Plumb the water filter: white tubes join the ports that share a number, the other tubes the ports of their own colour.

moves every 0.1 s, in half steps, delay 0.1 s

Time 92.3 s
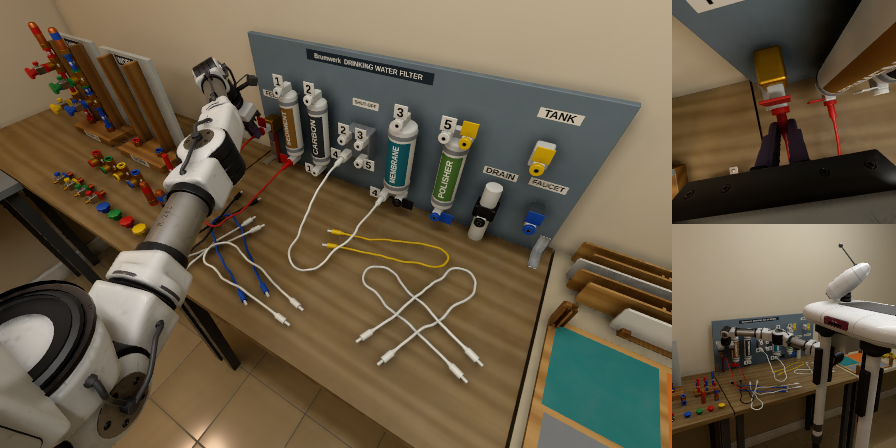C546 R429632472523591534584499446012e440581366

R502502499
R502502499
R502502499
hold
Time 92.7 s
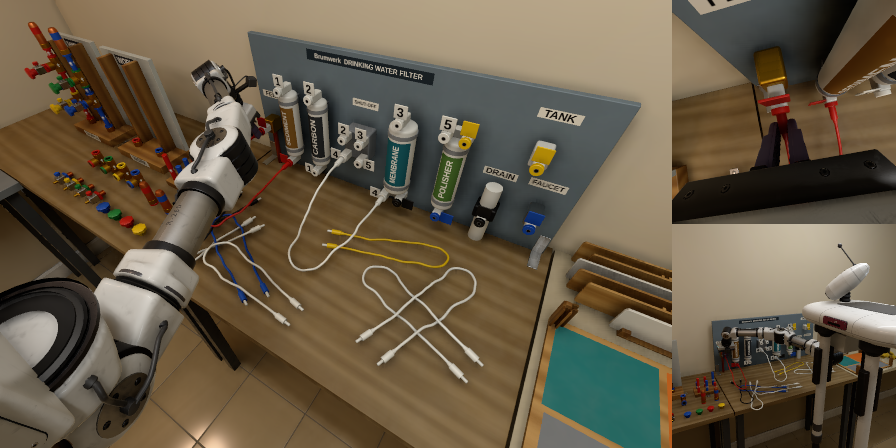C546 R429632472523590537584500446012e445579365

hold
R500502500499500498513
hold
hold
hold
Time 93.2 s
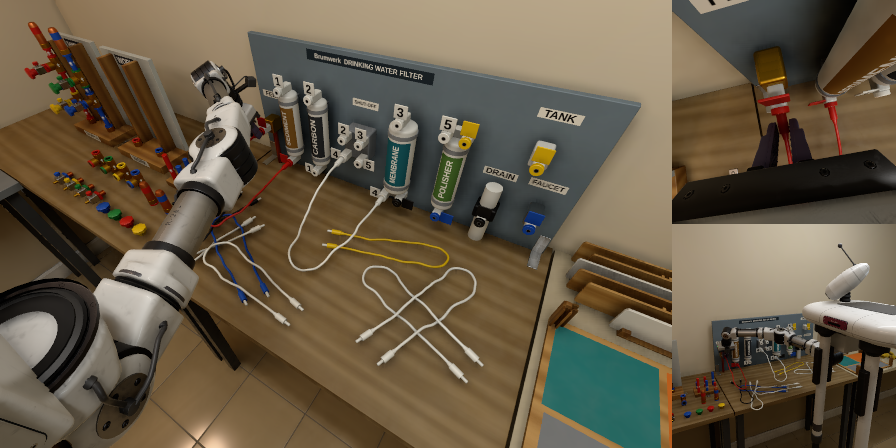C546 R429633472524590537584500446023e445579365

hold
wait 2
Re504514499
Re504530501
Re504544501
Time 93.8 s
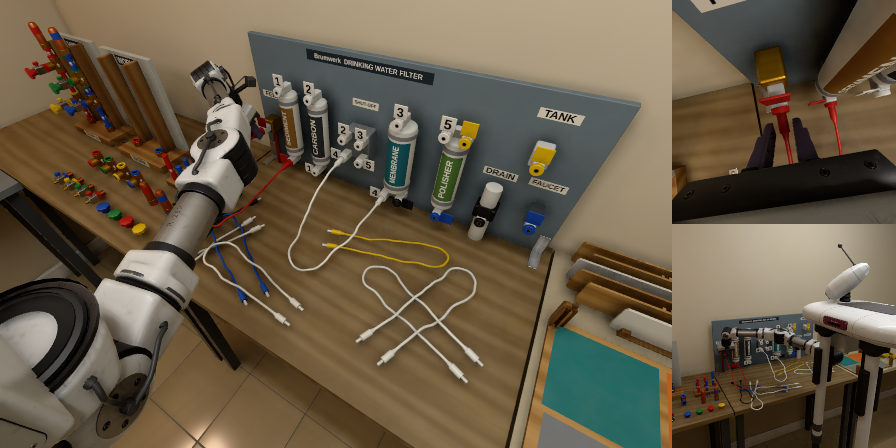C546 R429633472524590537584500446025e445580365

R500500500e501546502
hold
hold
R498500501
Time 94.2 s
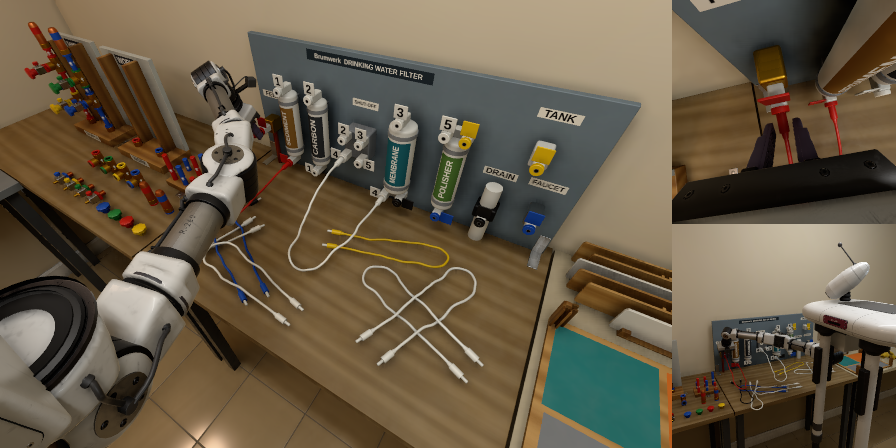C546 R429633472524590537584500446025e446588365

hold
hold
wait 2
R500498500
hold
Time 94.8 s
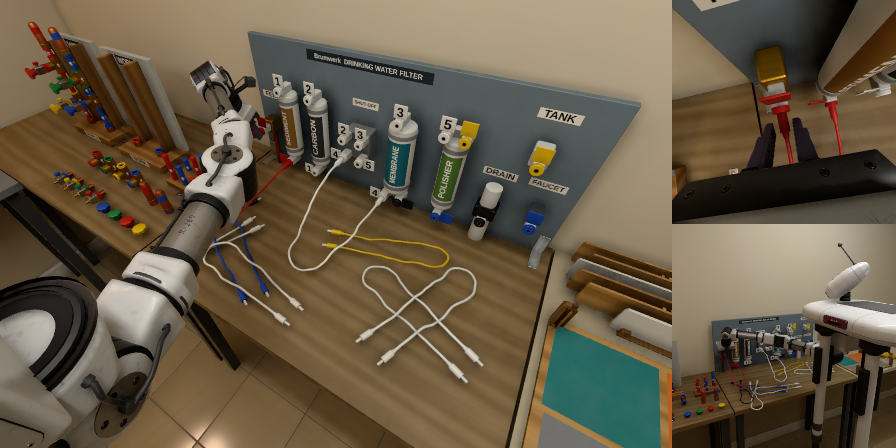C546 R429633472524590537584500446025e445588365

Re447610502
Re407646501
R509510495e401636501
Re410604496
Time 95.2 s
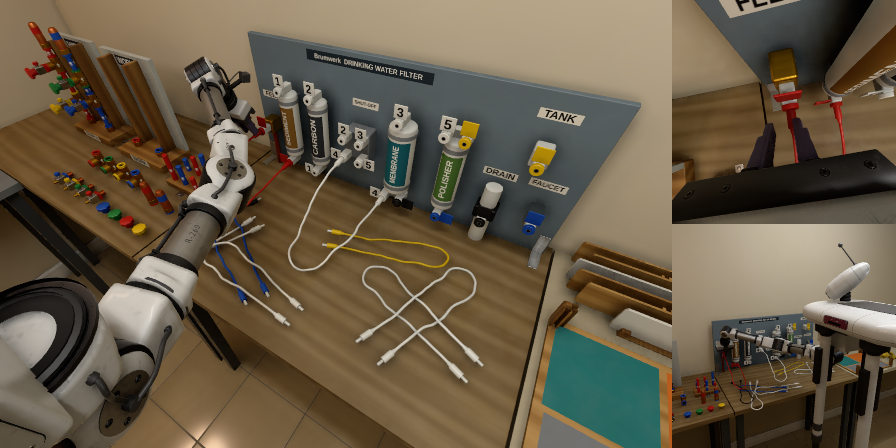C546 R424629473522589541587501450025e441595366

Re428572493
R529528486494508500500e440548492
Re453524496
Re460508499
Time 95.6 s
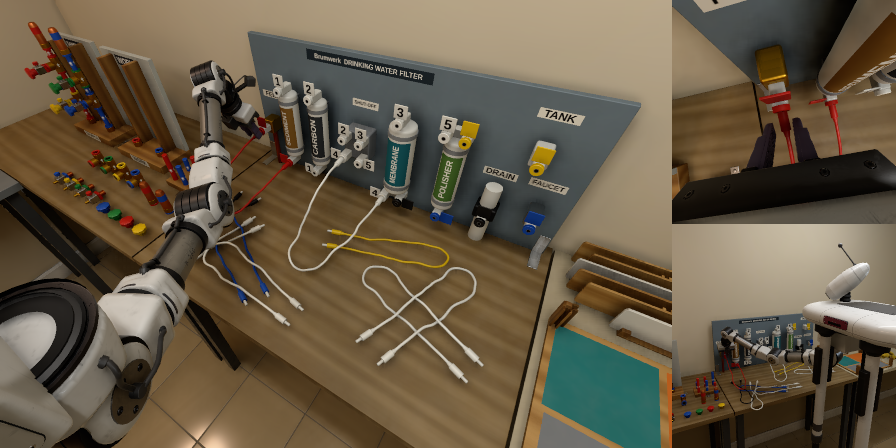C546 R429632472523590537584500446025e427609365

Re460504499
Re460502497
Re460500497
R500500500e462496498
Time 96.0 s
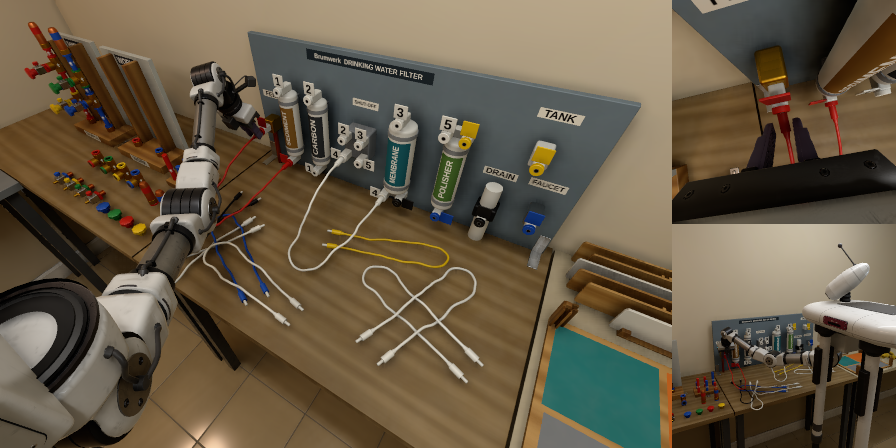C546 R429633472524590537584500446025e420610365

R496488493e463498496
R492466477500502500500e469508492
R489446453500506500500e470524490
R491434422500514500500
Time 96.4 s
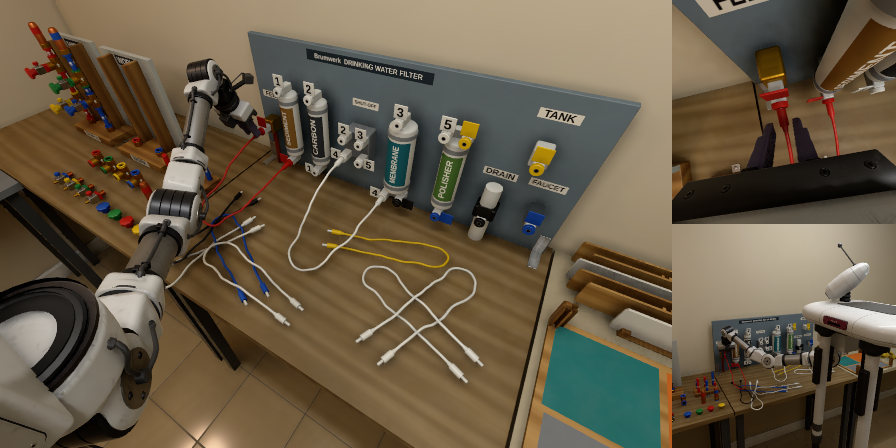C546 R428629469524590537584500446025e413610364

R496436395501522498500
R504446379501528498500e458560470
R512460372499532498500e443550466
R522470369500534500500e427538462
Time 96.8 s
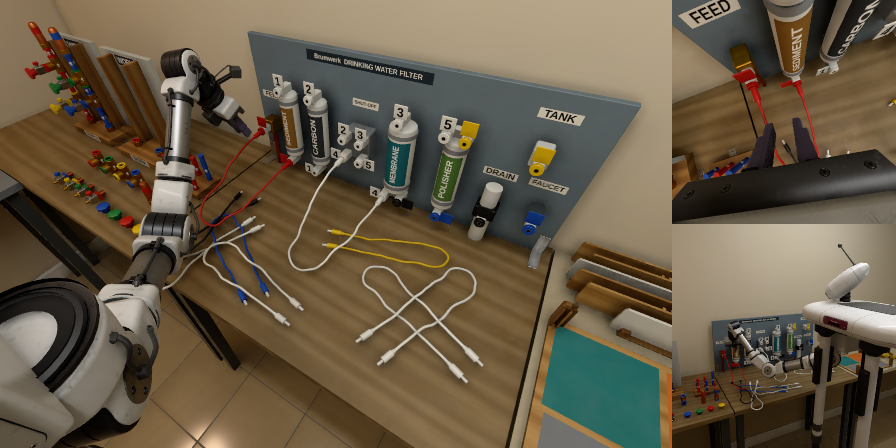C546 R428617448530589534575501434025e406621359

R530480369500538500500e416526459
R538488369499540498500e418516458
R543496370498542499500e429512460
R550500372498544499500e447512465
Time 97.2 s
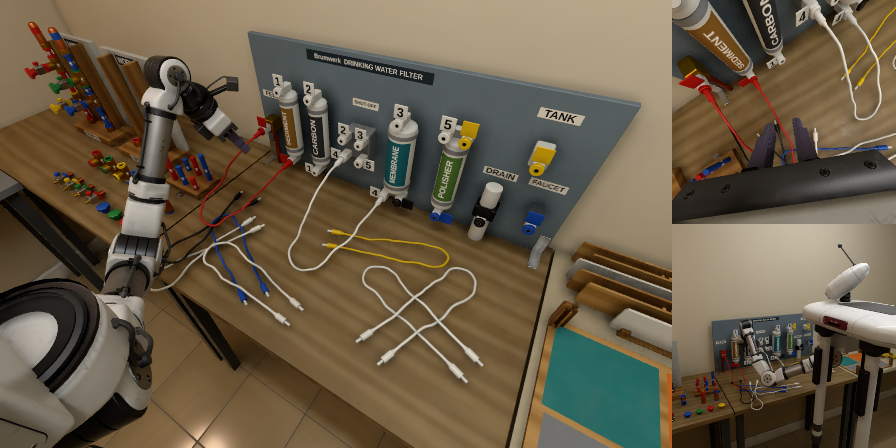C546 R435613422538589526556501417025e390627351

R555504375498544499500e463514471
R560510378499546498500e472514474
R561514382499548498500e473510476
R561520383499550498500e471502479
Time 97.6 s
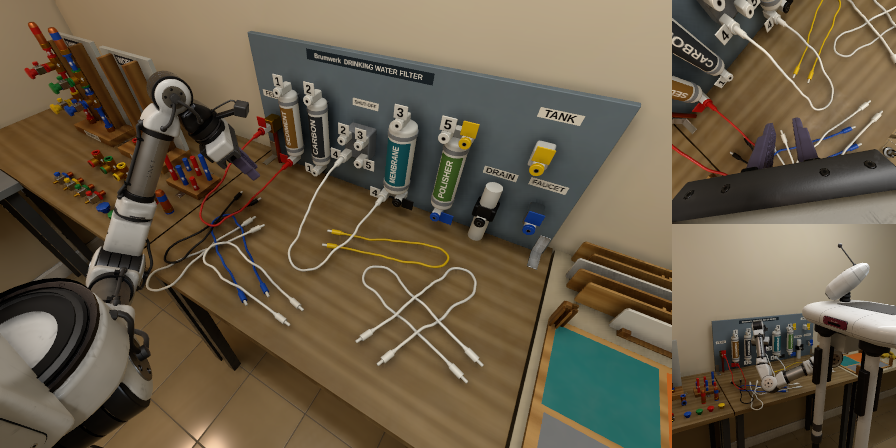C546 R446615398544589514528501404025e382630345

R557526385498552499500e481506483
R556534387498556499500e500522485
R551542391500558500500
R542550395500562500500e515536486
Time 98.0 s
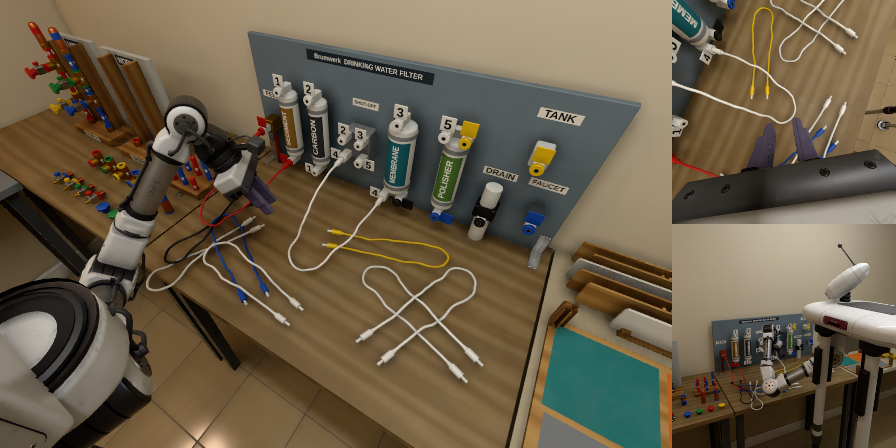C546 R458621375546589497492500400025e378632341

R531558402500564500500e499526480
R521570409498562499500e498534471
R514584422499558498500e496540462
R508598438500548500500e478526458
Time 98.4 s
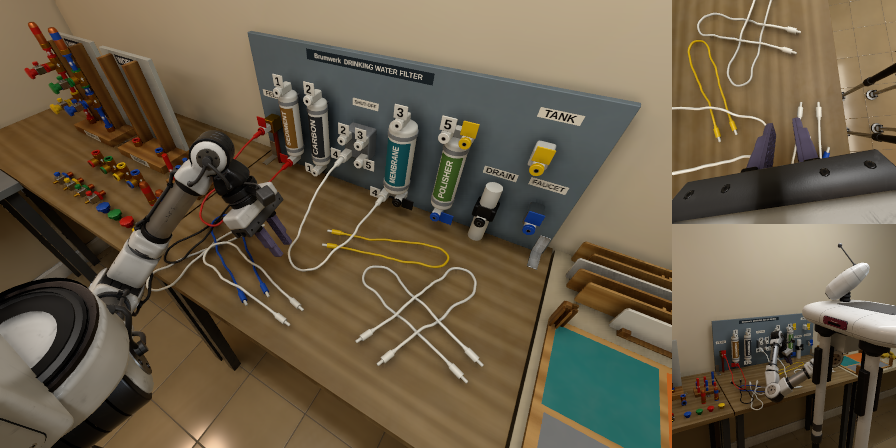C546 R464634355541589478452500413025e379639337

R503596458500536500500e457498464
R498580478500520500500e455484473
R497554490500508500500e469486484
R498526499e483490492
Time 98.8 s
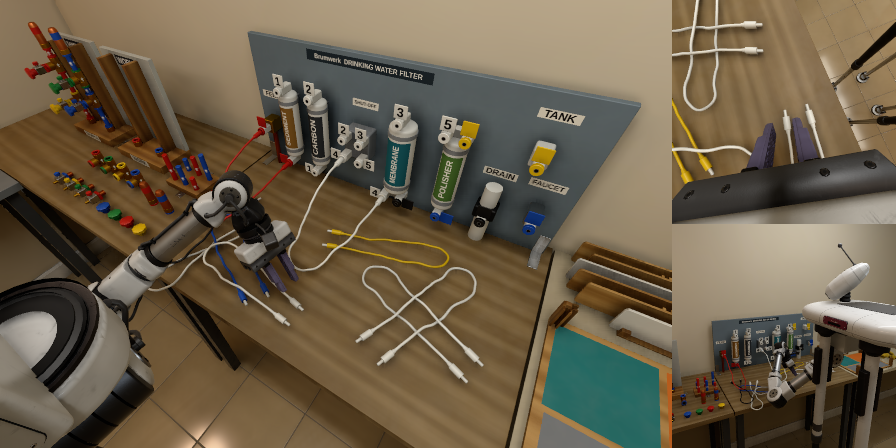C546 R464651347535589469433500425025e373641330

R500508500
hold
hold
hold
R501520504500504500500e492490502
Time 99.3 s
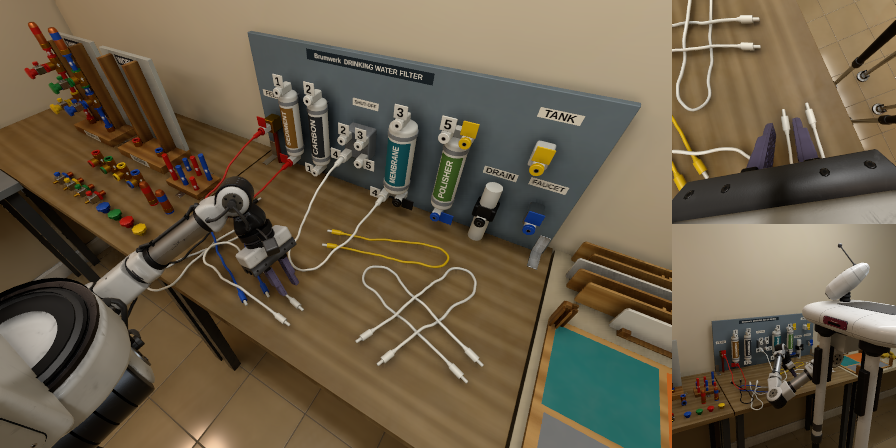C546 R464653347535589469433500425025e371640328

R502540506500508500500e484482502
R500554506500508500500e488492493
R501556502e496510485
R500552500
